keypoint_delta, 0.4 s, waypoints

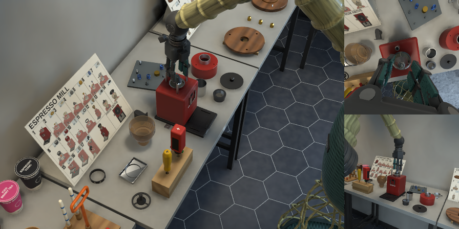R 14 1211 1273, -1 100 1, 84 0 55, 42. Base. Camera 1452, 0 75 66, 100 0 0

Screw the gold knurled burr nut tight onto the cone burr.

R480468553500499501500499501
